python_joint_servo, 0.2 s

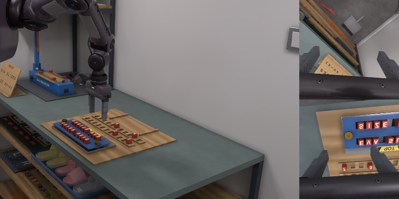R joints 62 137 -105 137 -51 -8 127, 109 -450 167, 0 0 -100, 68 73 0, 80. L joints -28 130 31 111 -72 30 136, 442 319 364, 0 0 -100, 0 100 0, 110. Torso joints 886. Base. Camera -1256 -801 683, 95 10 -31, 13 -99 5
right.servo_j([1.076, 2.397, -1.827, 2.383, -0.894, -0.144, 2.209])
right.gripper.move(0.080)
left.servo_j([-0.497, 2.273, 0.532, 1.939, -1.253, 0.528, 2.382])
left.gripper.move(0.110)
torso.move(0.886)
base.move(0.000, 0.000, 0.000)

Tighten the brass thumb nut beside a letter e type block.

right.servo_j([1.075, 2.399, -1.831, 2.381, -0.891, -0.145, 2.207])
